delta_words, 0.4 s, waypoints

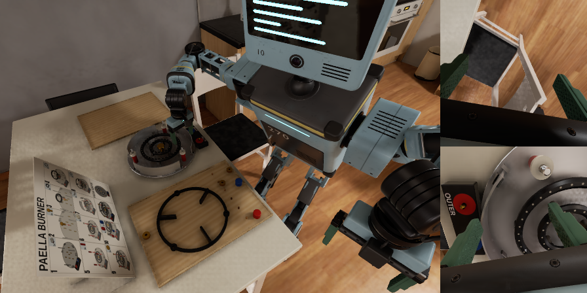R -182 715 808, -1 100 0, -70 0 -71, 85. L 253 461 168, 0 100 0, 72 0 -69, 110. Base. Camera 815, -1 70 72, 100 1 0

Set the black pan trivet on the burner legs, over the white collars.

R right 38 down 20 near 152 ccw 11 open 4 L right 0 B500500500
